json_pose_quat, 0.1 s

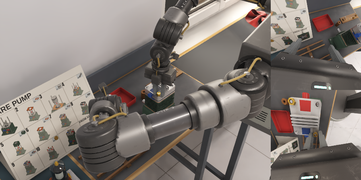R 426 92 213, 0 0 -100, -99 -15 0, 19. L 518 280 196, 48 -46 -75, -69 -72 0, 94. Camera -101 934 1128, 45 -59 -67, -79 -61 0
{"right": {"position": [0.426, 0.092, 0.213], "rotation": [0.001, 0.758, -0.652, 0.001], "gripper": 0.019}, "left": {"position": [0.518, 0.280, 0.196], "rotation": [0.134, 0.867, -0.349, 0.329], "gripper": 0.094}}

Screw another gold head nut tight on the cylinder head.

{"right": {"position": [0.427, 0.092, 0.213], "rotation": [0.001, 0.901, -0.434, 0.001]}, "left": {"position": [0.519, 0.280, 0.196]}}
